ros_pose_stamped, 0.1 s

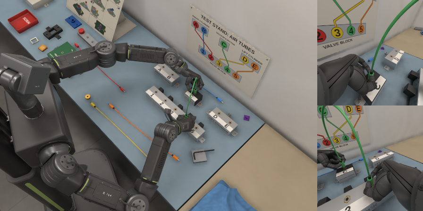R 617 -93 56, 28 69 -66, 91 -40 -4, 2, tips 15 28 90, 15 49 91, 6 38 53, -9 36 47, -19 35 43. L 712 8 59, -16 -66 -73, -98 17 7, 2, tips 15 -29 90, 16 -50 91, 5 -37 55, -9 -36 48, -18 -34 44. Base. Camera 265 -649 1235, 19 48 -86, 92 -38 -1
right_pose: {position: {x: 0.6169, y: -0.0926, z: 0.0563}, orientation: {x: -0.769, y: -0.491, z: -0.333, w: 0.238}}
right_gripper: {position: 0.0025}
right_thumb: {thumb_x: 0.0148, thumb_y: 0.0284, thumb_z: 0.0901}
right_index: {index_x: 0.0152, index_y: 0.0491, index_z: 0.0911}
right_middle: {middle_x: 0.0055, middle_y: 0.0378, middle_z: 0.0529}
right_ring: {ring_x: -0.0087, ring_y: 0.0356, ring_z: 0.0473}
right_little: {little_x: -0.0187, little_y: 0.0349, little_z: 0.0429}
left_pose: {position: {x: 0.7121, y: 0.0077, z: 0.0594}, orientation: {x: 0.610, y: -0.703, z: 0.211, w: 0.298}}
left_gripper: {position: 0.0025}
left_thumb: {thumb_x: 0.0154, thumb_y: -0.0286, thumb_z: 0.0902}
left_index: {index_x: 0.0158, index_y: -0.0505, index_z: 0.0914}
left_middle: {middle_x: 0.0053, middle_y: -0.0369, middle_z: 0.0547}
left_ring: {ring_x: -0.0087, ring_y: -0.0359, ring_z: 0.0484}
left_little: {little_x: -0.0182, little_y: -0.0343, little_z: 0.0440}
base: {forward: 0.0000, left: 0.0000, turn_left: 0.000}

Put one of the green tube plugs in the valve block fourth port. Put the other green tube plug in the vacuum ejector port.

right_pose: {position: {x: 0.6166, y: -0.0930, z: 0.0547}, orientation: {x: -0.783, y: -0.498, z: -0.301, w: 0.221}}
right_gripper: {position: 0.0000}
right_thumb: {thumb_x: 0.0148, thumb_y: 0.0371, thumb_z: 0.0862}
right_index: {index_x: 0.0164, index_y: 0.0410, index_z: 0.0870}
right_middle: {middle_x: 0.0055, middle_y: 0.0380, middle_z: 0.0535}
right_ring: {ring_x: -0.0088, ring_y: 0.0357, ring_z: 0.0472}
right_little: {little_x: -0.0175, little_y: 0.0349, little_z: 0.0429}
left_pose: {position: {x: 0.7121, y: 0.0079, z: 0.0592}, orientation: {x: 0.610, y: -0.703, z: 0.211, w: 0.299}}
left_gripper: {position: 0.0000}
left_thumb: {thumb_x: 0.0157, thumb_y: -0.0326, thumb_z: 0.0886}
left_index: {index_x: 0.0162, index_y: -0.0468, index_z: 0.0899}
left_middle: {middle_x: 0.0054, middle_y: -0.0369, middle_z: 0.0548}
left_ring: {ring_x: -0.0088, ring_y: -0.0360, ring_z: 0.0484}
left_little: {little_x: -0.0178, little_y: -0.0342, little_z: 0.0441}
base: {forward: -0.0001, left: -0.0001, turn_left: 0.000}
